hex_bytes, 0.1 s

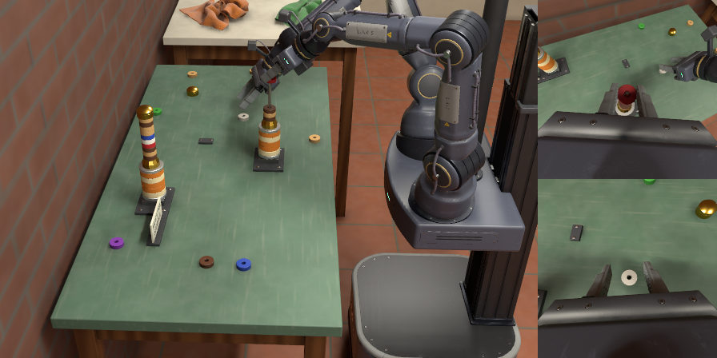R -79 938 1806, -65 75 -9, -13 1 99, 51. L 1 746 1574, -62 70 36, 50 0 86, 29. Base. Camera 1760, 0 56 83, 100 0 0

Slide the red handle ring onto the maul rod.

7DE8058258008008008A47B380486F7FA7BF7FAFFE800800800
